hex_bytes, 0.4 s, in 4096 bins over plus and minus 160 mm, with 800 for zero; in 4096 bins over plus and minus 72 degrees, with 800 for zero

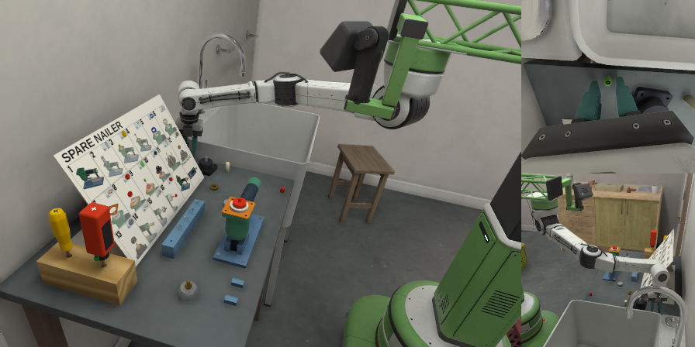R -203 617 1130, 0 100 1, 100 0 1, 27. Base. Camera 657, 6 52 85, 99 -11 0

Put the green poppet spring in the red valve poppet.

7FE7FB8D78037F6801B65800800800
